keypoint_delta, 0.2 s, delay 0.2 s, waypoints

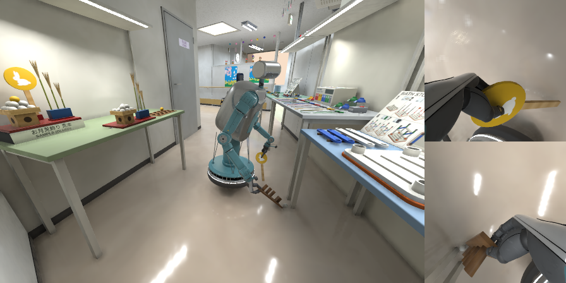R 357 788 979, 87 41 28, -38 91 -18, 8, tips 16 38 124, 21 61 125, 3 60 125. L 537 795 1527, -52 65 -55, 2 -64 -77, 3, tips 15 -36 124, 20 -54 125, 4 -54 126. Base. Camera 1036, -1 37 93, 100 1 0

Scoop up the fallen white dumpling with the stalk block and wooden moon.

R505501510497505499503491501t503530485i499485494m501486494 L499500500500504503500498496t502477491i500516493m500508496 B499500500
